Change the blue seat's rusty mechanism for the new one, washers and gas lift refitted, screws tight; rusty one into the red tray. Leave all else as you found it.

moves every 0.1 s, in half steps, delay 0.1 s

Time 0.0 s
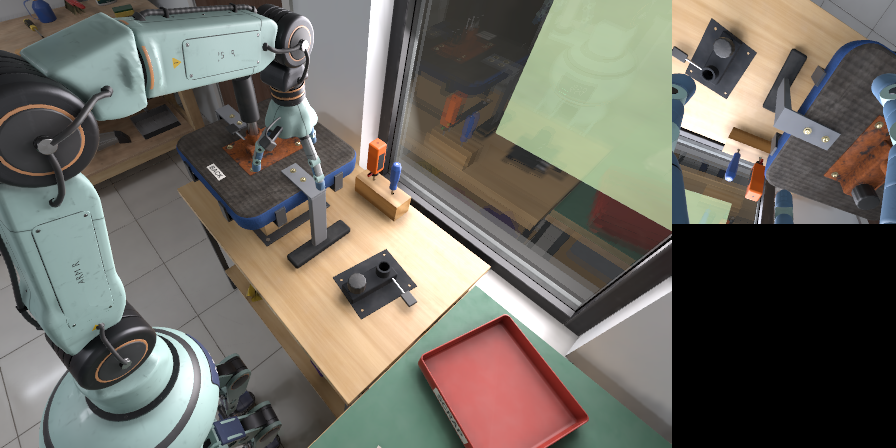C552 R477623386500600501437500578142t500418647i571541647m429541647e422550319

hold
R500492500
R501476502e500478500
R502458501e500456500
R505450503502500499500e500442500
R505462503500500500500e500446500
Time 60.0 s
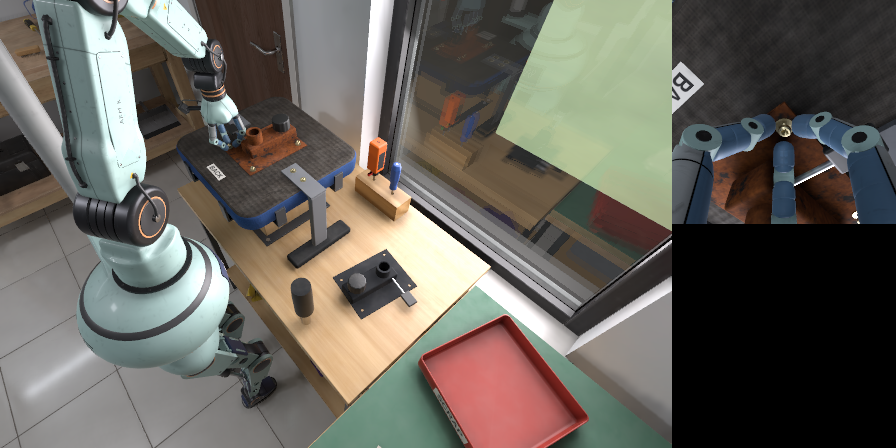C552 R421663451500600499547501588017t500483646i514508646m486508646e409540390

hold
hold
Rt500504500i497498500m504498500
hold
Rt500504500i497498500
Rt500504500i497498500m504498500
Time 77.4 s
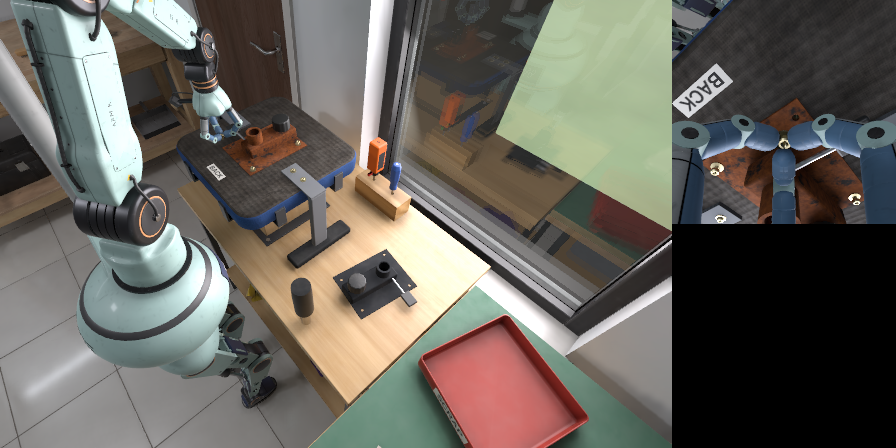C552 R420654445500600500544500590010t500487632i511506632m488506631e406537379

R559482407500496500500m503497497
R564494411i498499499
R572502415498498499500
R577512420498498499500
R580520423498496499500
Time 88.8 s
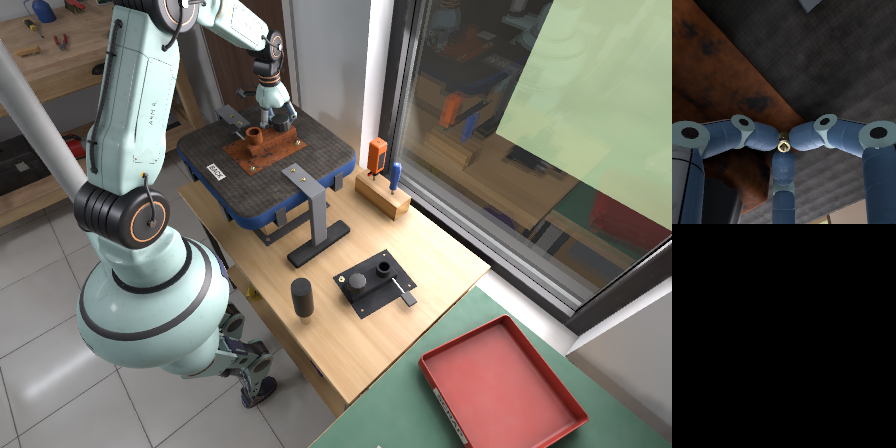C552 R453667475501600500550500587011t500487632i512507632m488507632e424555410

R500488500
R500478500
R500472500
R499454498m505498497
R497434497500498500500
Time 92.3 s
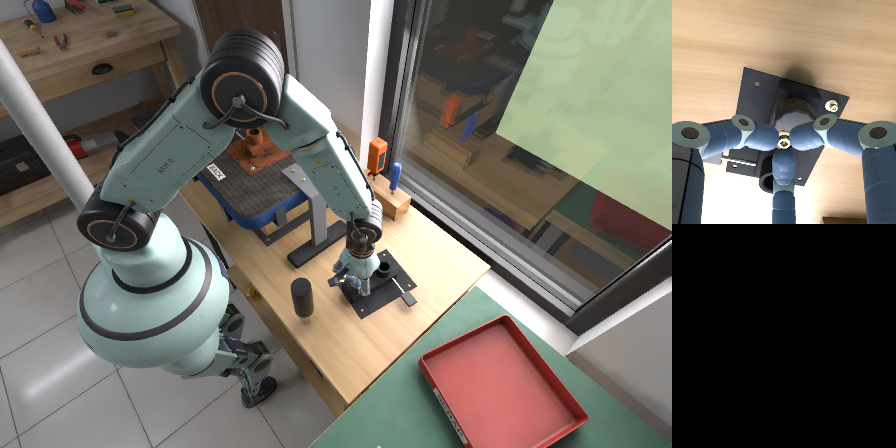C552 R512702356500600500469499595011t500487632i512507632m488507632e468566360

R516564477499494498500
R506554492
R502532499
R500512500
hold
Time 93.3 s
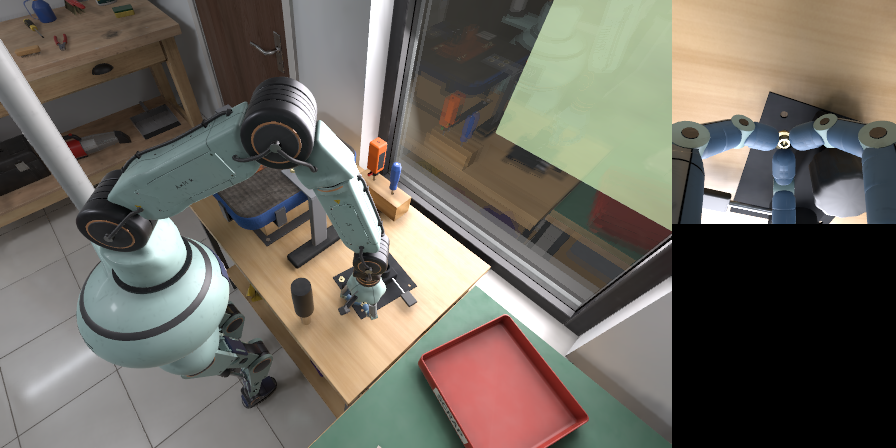C552 R517719350501600500465500594011t500487632i512507632m488507632e477579356

R500522500
R498518499
R500514500
R502512499
R500512500
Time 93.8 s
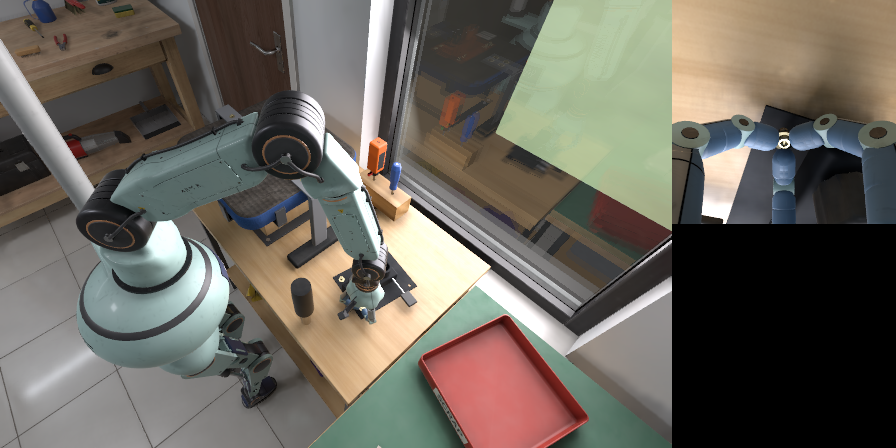C552 R516725350500600500465500594011t500487632i512507632m488507632e480584356

R500510500
R500508500
R500506500
R498506501
hold
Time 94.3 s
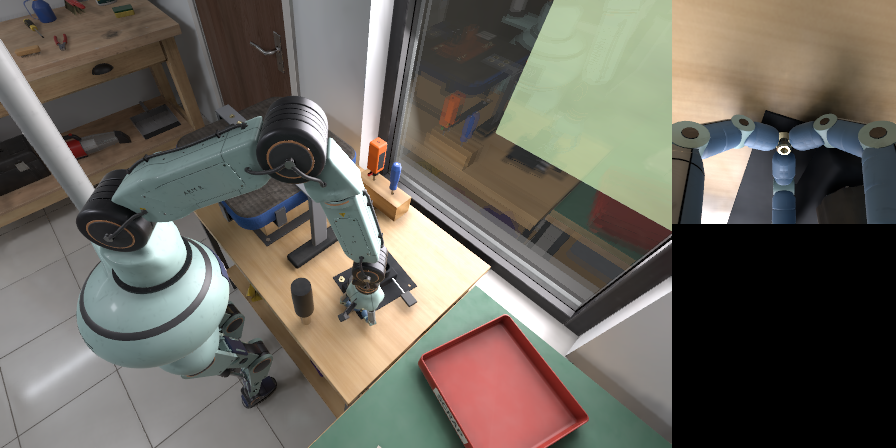C552 R517727350501600500465500594011t500487632i512507632m488507632e481586356

hold
R500502500
R500500500t500502499i497497498m504499498
Rt500501499i499499499m501500499
Rt500499500i501501500m499500500
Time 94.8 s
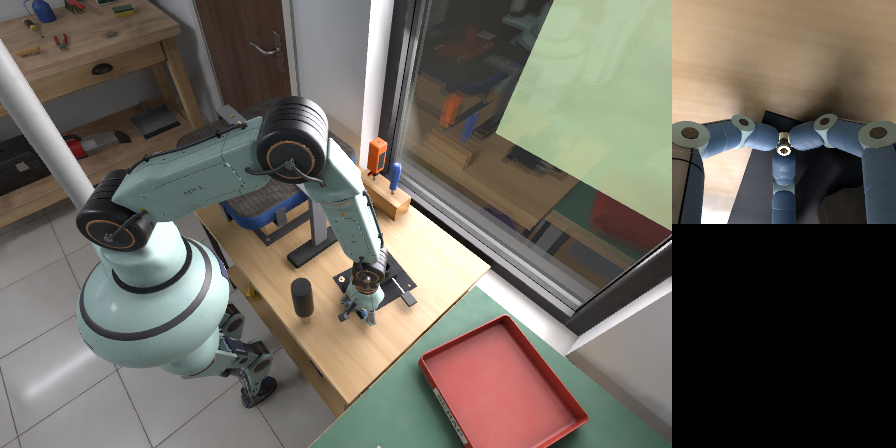C552 R517727350501600500465500594011t500487632i512507632m488507632e481586356

Rt500497500i503502500m497502500
Rt500495500i504503500m495502500
Rm496502500
Ri502501500
hold
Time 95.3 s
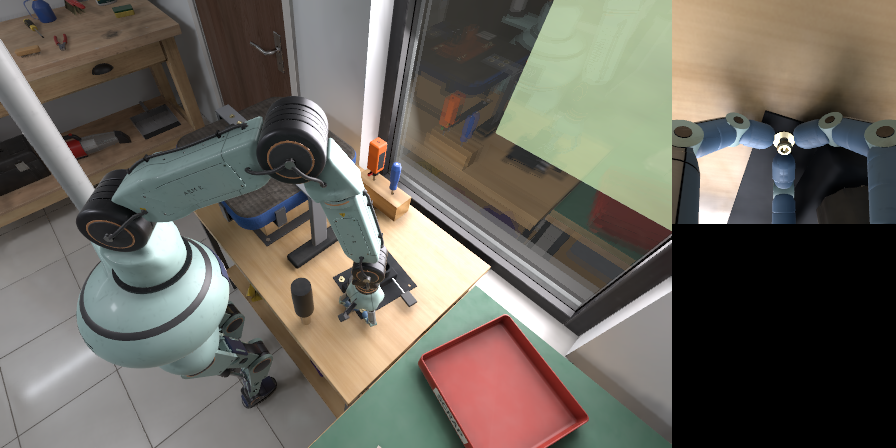C552 R517727350501600500465500594019t500483632i515509632m484509632e481586356

hold
hold
R500484500
R500464500
R500446500t500502500i497499499m503499499
R497434505500498500500t500500501i500501501m500501501
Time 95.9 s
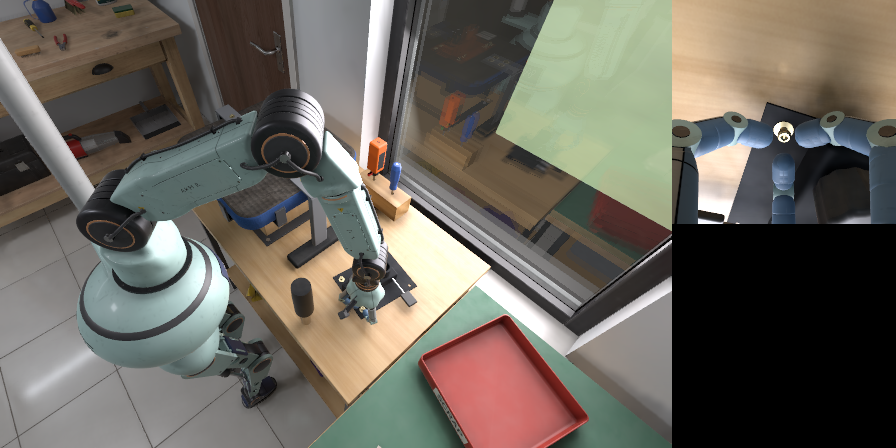C552 R516722350501600500465500594021t500482632i516509632m484509632e479583356

R489422522500496500500t500502499i498499499m502499499
R485412542500492500500t500500501i500500501m500500501
R478412556501490502500
R474416563501488502500t500499501
R473416568501488502500
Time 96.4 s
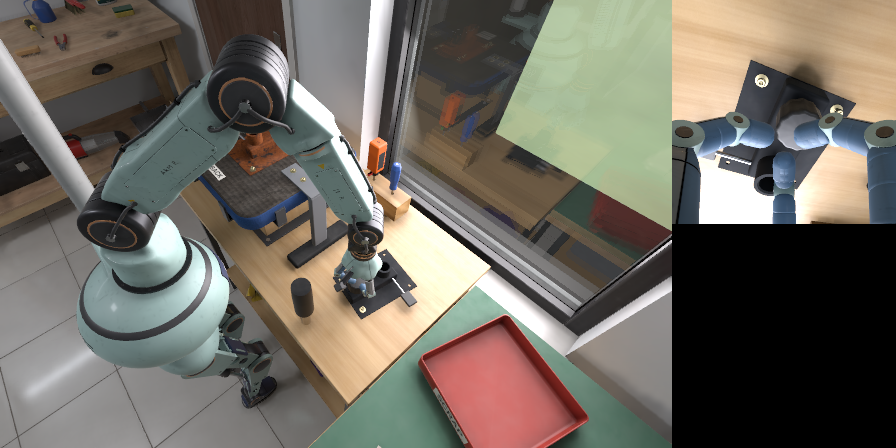C552 R513700360501600500459500591019t500483633i515509632m485509632e467566361

R473416568501488502500
R473418566501488502500
R473420566500488500500
R474420570500488500500
R471424575501488502500
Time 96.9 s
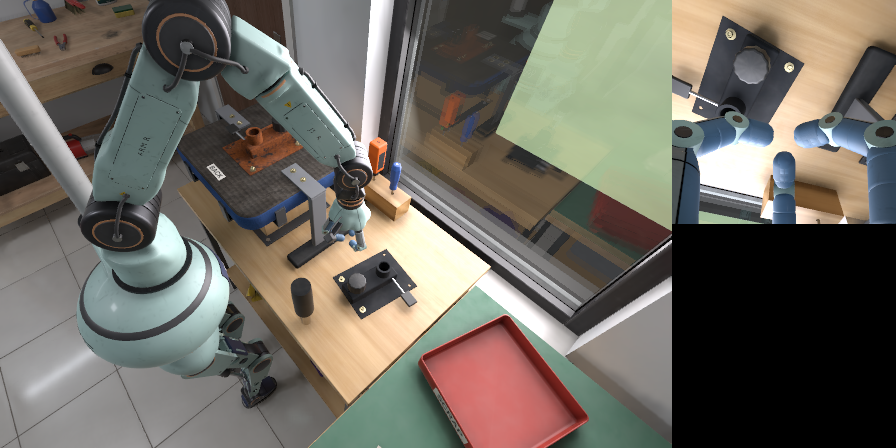C552 R505677378502600500449501586019t500482633i515509633m485509633e449551369

R468432578501488502500
R465438583501488502500
R462446587501488502500
R461454590501488502500
R461460592501488502500
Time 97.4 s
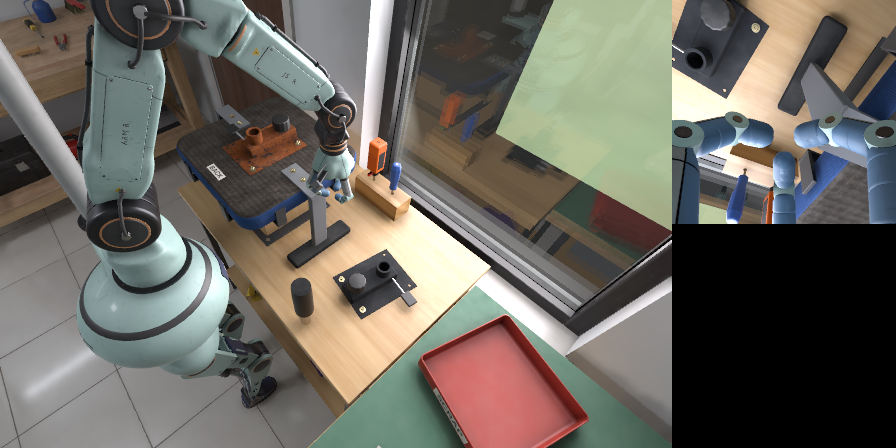C552 R495660400501600499439501580019t500482633i515509633m485509633e434543374

R459466597502488501500
R455476598502488501500
R453484598501488502500
R453492600501488502500
R453496600502488501500
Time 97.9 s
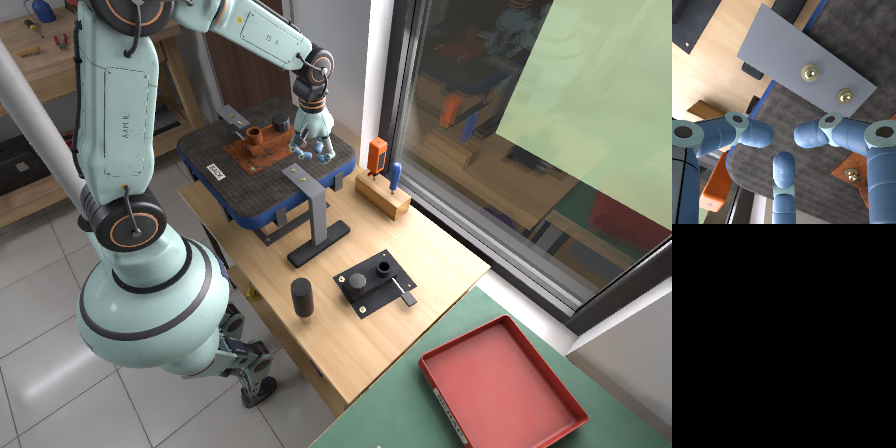C552 R484653427501600499431501572019t500482633i515509633m485509633e427542381

R452498601502488499500
R452502597502488499500
R459512584502490501500
R467524567502492501500
R481538536
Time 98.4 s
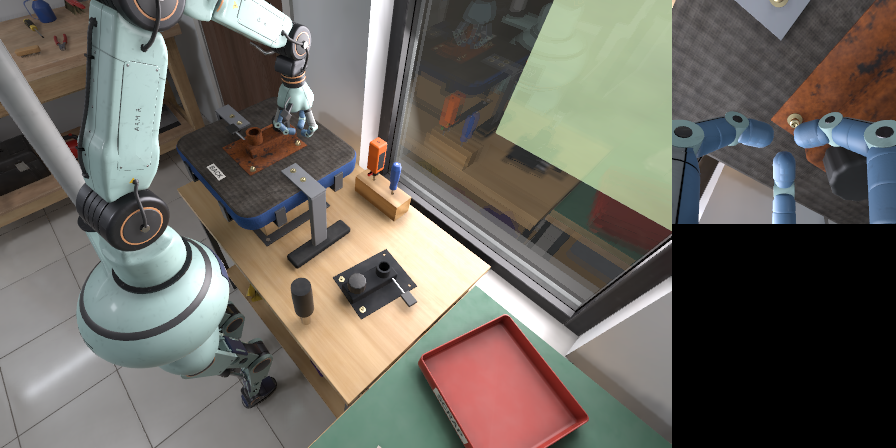C552 R471654452501600500424501565019t500482633i515509633m485509633e426546392

R493544512
R500530500
hold
R500500500500500500500
R500500500
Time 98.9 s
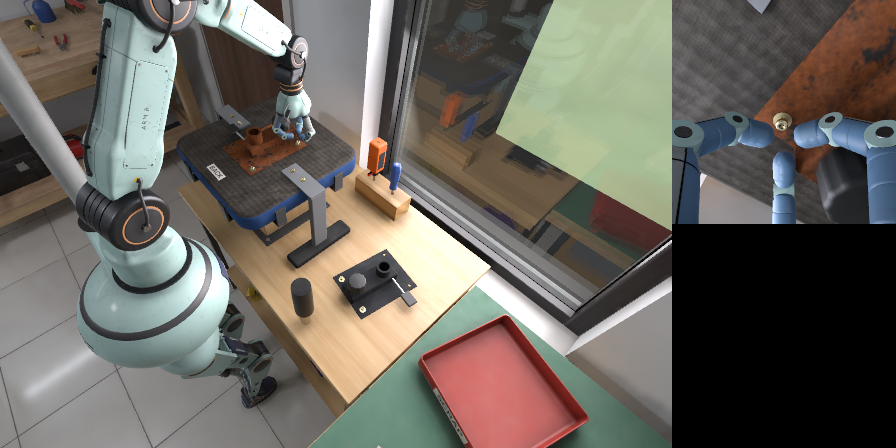C552 R470661455501600500423500564019t500482633i515509633m485509633e428549397

R502502499
R501512498
R501520498
R499522498
R499522498
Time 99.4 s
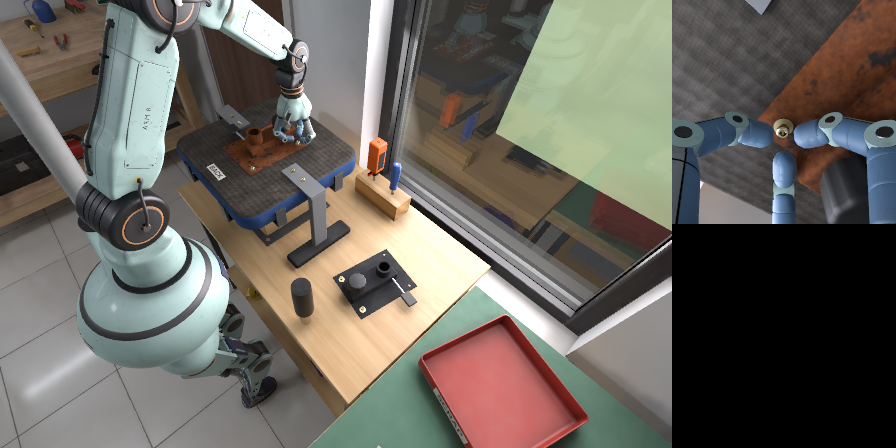C552 R470664455501600500423500564019t500482633i515509633m485509633e429550398

R499520498
R500518500
R501512502
hold
hold
